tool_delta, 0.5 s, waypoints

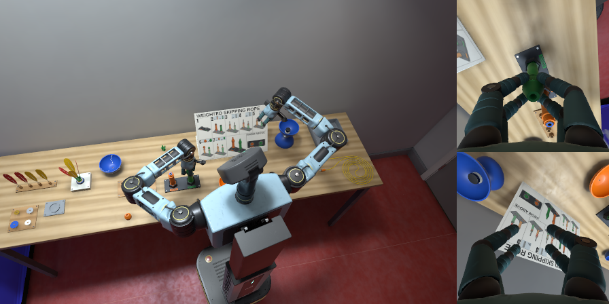R 248 1219 1005, -19 97 18, -69 0 -72, 42, tips 19 -29 131, 19 29 131, -19 29 131, -19 -29 131. L -148 1398 785, 0 100 1, -20 1 -98, 10, tips 19 13 130, 19 -13 131, -19 -13 130, -19 13 131. Base. Camera 1541, 4 84 54, 100 -4 0

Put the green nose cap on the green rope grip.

R500500500499500500499i500500500m500500500r500500500 L501500501500500525490t499497499i500506498m500505498r500494498 B500500500
